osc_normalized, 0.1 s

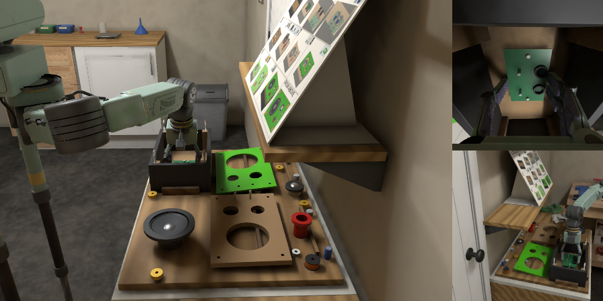R 574 93 57, -3 20 -98, -100 -1 3, 71. Base. Camera 680 -913 590, 2 90 -44, 100 -2 0

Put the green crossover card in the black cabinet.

[0.001, 0.000, 0.002, 0.000, 0.000, 0.000, -0.44, 0.000, 0.000, 0.000]
